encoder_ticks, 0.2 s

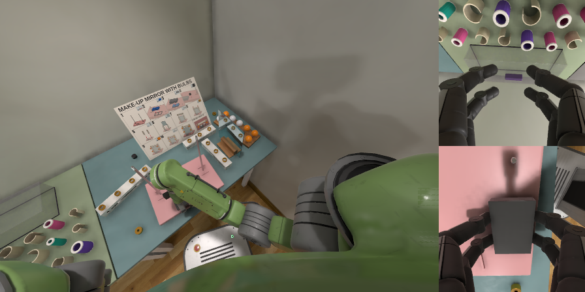R joints -50 -26 71 69 118 150 -30, 313 81 824, 0 1 -100, -95 -30 0, 50, tips 18 -32 145, 18 34 145, -18 34 146, -18 -32 145. L joints 88 24 47 58 152 149 -19, 218 738 1002, 51 16 -85, -38 92 -6, 39, tips 18 27 147, 18 -27 146, -18 -27 146, -18 27 147. Torso joints 642. Base. Camera 96 -19 1478, 56 -16 -82, -27 -96 0
1483,1748,2860,2831,3392,3759,1711,50,18,-32,145,18,34,145,-18,34,146,-18,-32,145,3055,2325,2578,2704,3774,3748,1832,39,18,27,147,18,-27,146,-18,-27,146,-18,27,147,642,0,0,2048

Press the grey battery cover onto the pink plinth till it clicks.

1481,1758,2830,2839,3406,3739,1728,35,18,8,126,18,-23,113,-18,-22,114,-18,23,114,3053,2329,2576,2700,3773,3747,1834,39,18,27,147,18,-27,146,-18,-27,146,-18,27,147,640,0,0,2048
